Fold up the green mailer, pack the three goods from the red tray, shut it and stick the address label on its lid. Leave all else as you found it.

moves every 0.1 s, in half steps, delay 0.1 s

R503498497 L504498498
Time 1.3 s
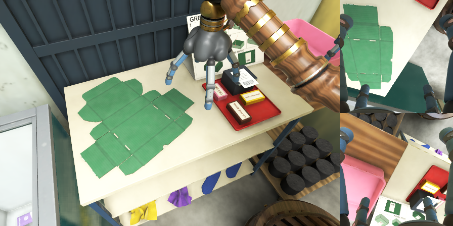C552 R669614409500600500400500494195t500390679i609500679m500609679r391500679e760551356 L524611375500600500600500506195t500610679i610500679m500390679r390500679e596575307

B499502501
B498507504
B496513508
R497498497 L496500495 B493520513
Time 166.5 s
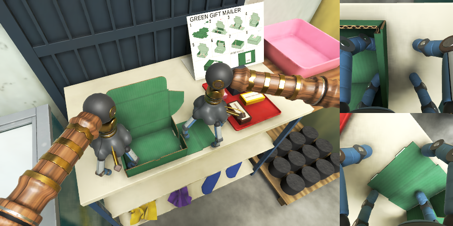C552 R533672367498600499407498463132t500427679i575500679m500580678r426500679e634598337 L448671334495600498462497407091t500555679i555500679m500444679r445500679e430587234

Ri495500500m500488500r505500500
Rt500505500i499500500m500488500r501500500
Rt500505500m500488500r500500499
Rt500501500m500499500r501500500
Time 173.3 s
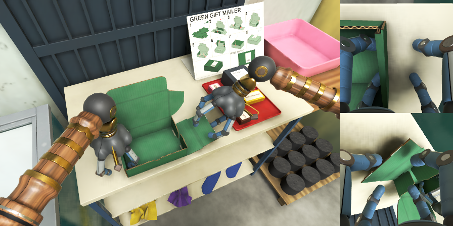C552 R531662366446583484425444466069t500454676i543500675m500543676r457500675e656611320 L448671334495600498462496407089t500555679i555500679m500446679r445500679e430587234

R482496489507500506500m500514504 Lm500492502
R480472485511500504500e502496504
R476446482516502501500
R468438478520502500500r499500500 Lm499491502
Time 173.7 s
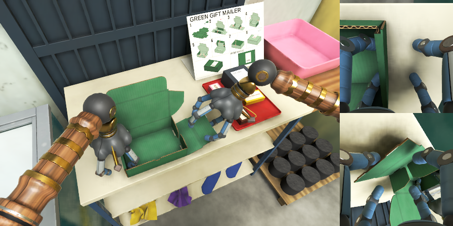C552 R527658364443582490426444462089t500445679i554500679m500554679r446500679e657613318 L448671334495600498462496407089t500555679i555500679m501446679r445500679e430587234

R458440475520500500500
R451446474513500500500
R446452474510500502500 Li507501503
R442458474
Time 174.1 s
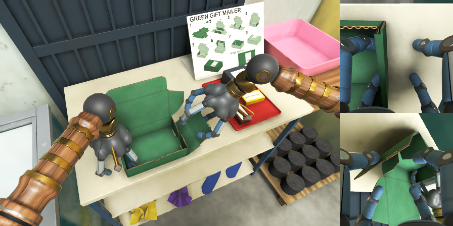C552 R518645359443582501426449456091t500444679i555500679m500555679r445500679e654610322 L448671334495600498463496407089t500555679i555500678m500446679r445500679e430587234

R439464473
R437474474e451486527 Lm499491502
R438482476t500502501e452488525
R445488477e453494517 Lm499490503
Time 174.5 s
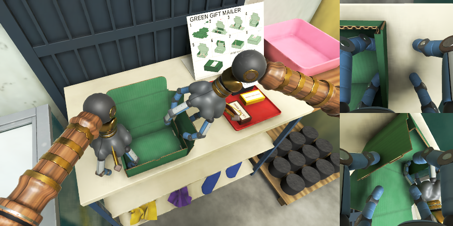C552 R505638353443582502426450455091t500444679i555500679m500555679r445500679e644607329 L448671334495600498462496407089t500555679i555500679m500446679r445500679e430587234

R455494479t500502500e461498511 Li507502503
R473498488e478500506
Re494500501 Lm498490503
hold
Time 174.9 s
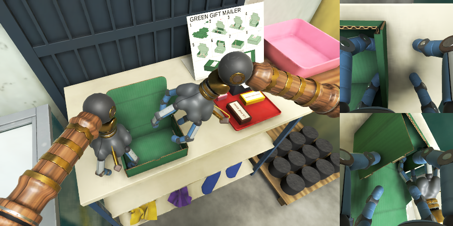C552 R497637350443582502426450455090t500445679i555500679m500555679r445500679e636606332 L448671334495600498462496407089t500555679i555500679m500446679r445500679e430587234

hold
hold
hold
R526494508505502496500i494500500m500494500r506500500
R553488519508506490500i488500500m500488500r511500500
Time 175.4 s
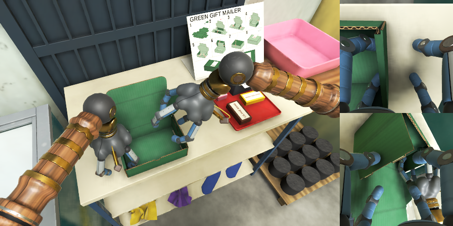C552 R497637350442582502427449455090t500445679i555500679m500555679r445500679e636606331 L448671334495600498462496407089t500555679i555500679m500446679r445500679e430587234

R562488524505510487500i487500500m500487500r512500500 Lm498489503
R560494525499516487500i487500500m500487500r512500500 Li508503503
R551504525486524489500i487500500m500487500r512500500
R545510521477530489500i487500500m500487500r512500500e508494503 Li508503503
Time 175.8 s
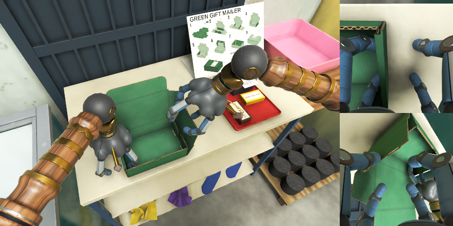C552 R510635356450586509419457460077t500446679i542500679m500542679r457500679e643603331 L448671334495600498463496407089t500555679i555500679m500446679r445500679e430587234

R542514520474532488500i487500500m500487500r513500500
R541514523475532489500t500505499i494500498m500495498r505500498 Lm498489502
R541514521475532489500t500510498i492500495m500492495r508500496
R541514521475532489500t500504500i497500500m500497500r504500500
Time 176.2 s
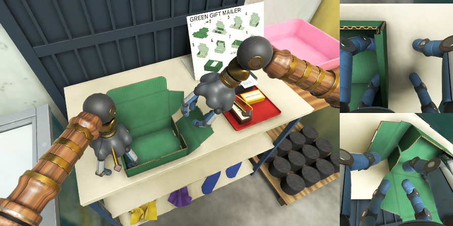C552 R520638360458591503410459488062t500447679i528500679m500529679r470500679e645604331 L448671334495600498462496407089t500555679i555500679m500446679r445500679e430587234

R541514521475532489500t500507500r502500501
R541514521475532489500t500509501r501500502
R541514521475532489500t500511500 Li508504503m498488503
R542516520476530491500t500511501e504498500
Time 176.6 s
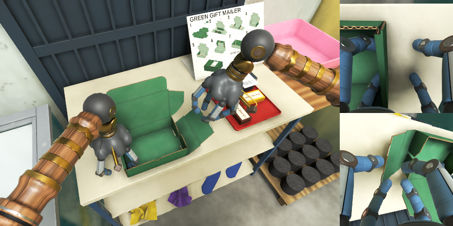C552 R528641364464593496408465515052t500454678i526500679m500526679r473500678e646605330 L448671334495600498463496407089t500555679i555500679m500446679r445500679e430587234

R540518519480524496500t500511500e513502494
R539520517486516498500t500508499i497500498m500496498r504500498
R533520513492508502500t500513493i479500488m500479488r521500489
R527520510497502503500t500502500i501500500m500501500r500500501
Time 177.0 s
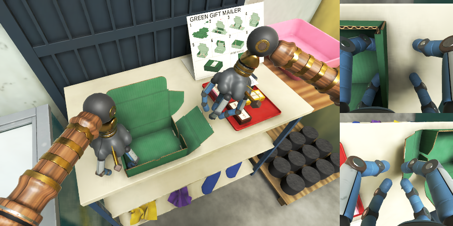C552 R539645369466593487412474541035t500470679i525500679m500525679r474500679e649606328 L448671334495600498463496407089t500555679i555500679m500446679r445500679e430587234

R526520508498500505500t500501500i499500500m500499500r501500500
R523518507498498505500t500507498i493500496m500493496r507500496 Li509504503
R513510505t500498502i506500503m500506503r494500503
Rt500499501i501500501m500502501r498500501 Lm498487503
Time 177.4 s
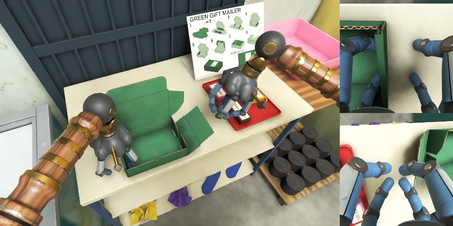C552 R545650371463591485414472542023t500475677i519500676m500518676r482500676e653610323 L448671334495600498463496407089t500555679i555500679m500446679r445500679e430587234

Rt500496503i512500505m500512505r488500505
Rt500499501r494500502
Ri505500502m500505502
hold
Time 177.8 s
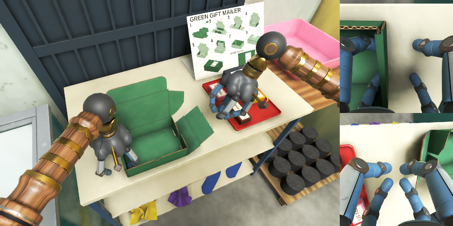C552 R545650372463591485414472541030t500474678i524500678m500524678r476500678e654610323 L448671334495600498463496407089t500555679i555500679m500446679r445500679e430587234

R494508496499502503500t500494500i507500500m500507500r493500500
R485522492497502508500t500489500i512500500m500512500r488500500
R485530492496500511500t500484500i517500500m500516500r483500500 Lm498486503
R493530494496500511500t500482500i519500500m500519500r481500500
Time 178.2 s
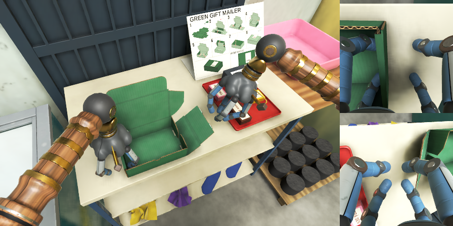C552 R544652371460590484415470542041t500469678i530500678m500530678r470500678e653612321 L448671334495600498463496407089t500555679i555500679m500446679r445500679e430587234

R500528500496500511500t500482500i519500500m500519500r480500500
R502528499496500511500t500487500i514500500m500514500
R497522497497500508500e500512487 Li510505502
R483510492e495504498
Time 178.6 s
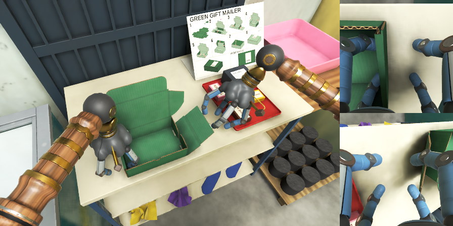C552 R543658371454587481417465543080t500450679i549500679m500549679r451500678e653617316 L448671334495600498463496407089t500555679i555500679m500446679r445500679e430587234

R475496489e488498508
R470482487e486494513
R471476489 Lm498485503
R473474488501500497500 Li509505503
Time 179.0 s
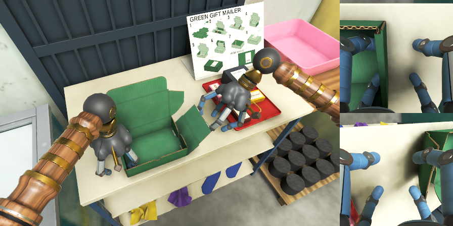C552 R538659369451585480418463543089t500445679i555500679m500554679r445500678e651617317 L448671334495600498463496407089t500555679i555500678m500446679r445500679e430587234

R466468485504500494500 Lm497485503
R453458480506500489500
R443458476505500487500
R440470475e458474537
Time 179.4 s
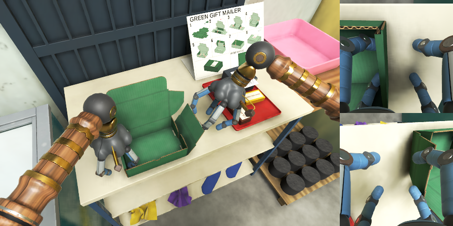C552 R531651366456588482416466543089t500445679i555500679m500554679r445500678e647613322 L448671334495600498463496407089t500555679i555500679m500446679r445500679e430587234

R443482476501500497500
R449490480502500495500 Lm497484503
R453498480505500491500
R453508480506500489500
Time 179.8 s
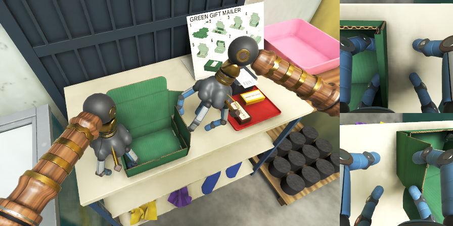C552 R519647361461591484414470542089t500445679i554500679m500554679r445500678e637609329 L448671334495600498463496407089t500555679i555500679m500446679r445500679e430587234

R454518482507500486500
R459524484505500487500
R467530487507500486500i501501501
R477532489509500481500m501502501e452478520
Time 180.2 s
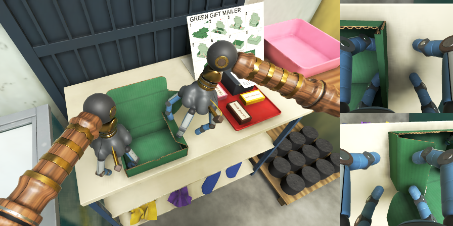C552 R509650357470595487412477541089t500445679i554499678m500554678r445500678e627606333 L448671334495600498463496407089t500555679i555500679m500446679r445500679e430587234

R485530492511500475500e448470522
R491528495512500473500e447472518
R495528498510500478500i501499500e453480513 Lm497483502
R500526500508500483500
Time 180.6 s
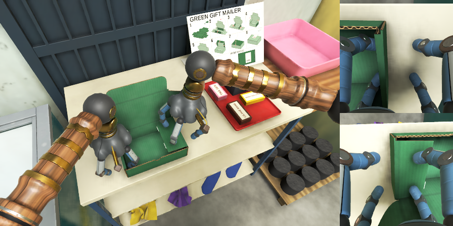C552 R506657356487599494409490540090t500445679i555501679m500555679r445500678e616601337 L448671334495600498463496407089t500555679i555500679m500446679r445500679e430587234

R499528498507500486500 Li509506503
R497538497507500486500 Lm497485503
R494542496504500489500m499500500
R497538497i499499500 Lm497487503
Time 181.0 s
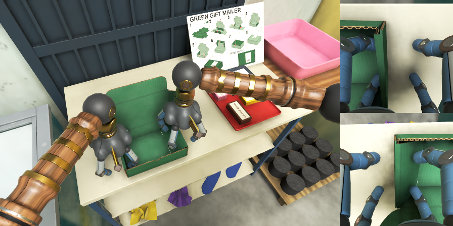C552 R506663356498600499408498539091t500445679i556501679m501556679r445500678e610599338 L448671334495600498463496407092t500555679i555500679m500443679r445500679e430587234

R505526502
R518514505 Lm497488503
R524504509m498499500
R524500509i498499500 Lm497489503
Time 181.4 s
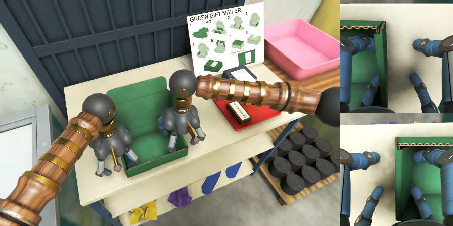C552 R507669356500600500408500539091t500445679i556500679m501556679r445500678e610601336 L448671334495600498463497407092t500555679i555500679m500443679r445500679e430587234

R525500511e515494504 Li509506503
R525500511i496496499m497496499 L499524494m498490503
R525500511501502497500i493494499m495493499 L497524493
R526502512i491493498m493490498 L494524492i508507503m497491502
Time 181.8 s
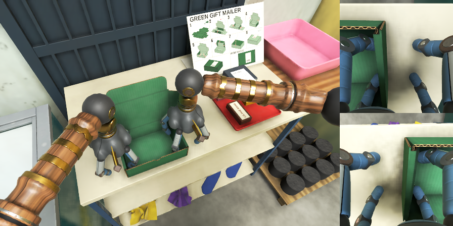C552 R510669357499600500408499539096t500445679i560505680m504561680r445500678e613601336 L448671334495600499463497407092t500555679i555499679m500443679r445500679e430587234

R526502512i489492498m492488498 L492526493i506508502m495494502
R525502511i487492498m492487498 L491526491i503509502m494497501
R520502510i485491497m491484497 Lm493498501
R515500508i484490497m490483497 Li501510502m492500501
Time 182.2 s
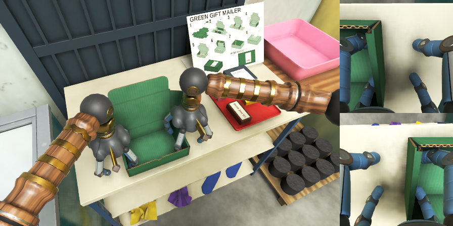C552 R513669358499600500408499540098t500445679i562507680m507563680r445500678e616602336 L447671334496600499462498407096t500555679i560498680m504438680r445500679e429587233

R512500508i484489497m489482497 Li500511501m491501501
Ri486489497m489484497 Li499511501m491502501
Ri485488497m488484497 Li498511501m490503500
R509498505t500502500i494492498m493493498r502500500 Lm490504500
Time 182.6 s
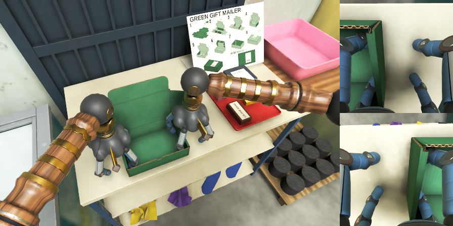C552 R514669359499600500408499540093t500445679i557503679m503558679r445500678e617602336 L447671334497600499462498407096t500555679i559498680m503439680r445500679e429587233

R499486503501500497500t500508500i499496499m497498499r507500500 L495526494i497511501m490506500
R487474500506498499500t500503500i494498499m498494499r504500500 L497524495i496512500m491506500
R481466507532496512500t500511497i479498495m499479495r517500495 Li496511500m491506500
R483466515558492526500t500520492i463500487m499463487r531500487e554506497 Li497509500m493505500
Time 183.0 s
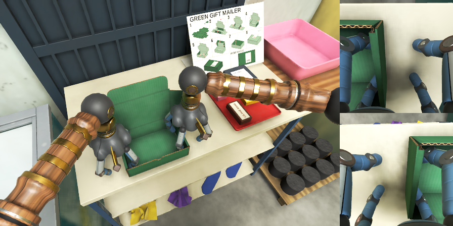C552 R513668359500600501408500539087t500450679i557501679m501557679r449500678e615600337 L448671334497600499462497407093t500555679i558500680m500442680r445500679e430587234

R491470509569492530500t500528487i455500479m500456479r541500480e571512491 L493524490i497508501m494504500
R501474497569494530500i462499481m498465482r529500485e566494500 Li497507501m495505500
R509478491559498528500t500514495i469497486m496472487r516500494e554478508 L491524491
R515480493545498521500t500479512i518496510m496522511r469500517e541488503 Li497506501
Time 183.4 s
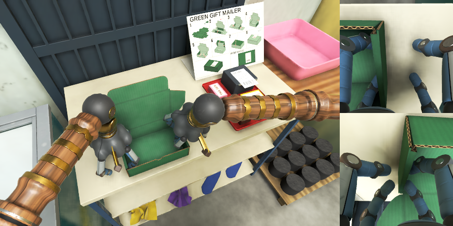C552 R508661361479586546410465525030t500476667i529504670m505526669r487500662e627601336 L448671334496600499462498407093t500555679i556502679m498442679r445500679e430588233

R516482497528504513500i526495512m495530513e523506494 Lm495508499
R514488498514514507500i529494510m496535513r469500514 Li496505500
R508498494507522501500i520493505m499512503 Lm496508499
R506502493504526500500i511494502m500499499 Li497503501
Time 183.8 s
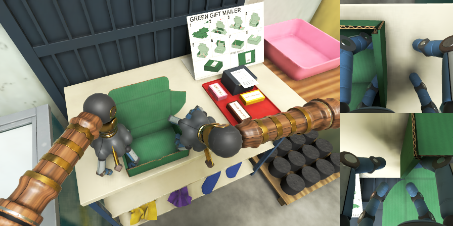C552 R511657360472571565416450519070t500457679i548502680m500547680r460500678e632602335 L449671334496600498462497408091t500555679i555503679m497444679r445500679e430587234

R503504492500524500500i505495500m501494498 Li498502501m498508500
R504506494497518497500i500497499 Li498501501
R504506500491510495500i496499498 Lm499508500
R502510504487504495500i493499498 Li498499501m500508500
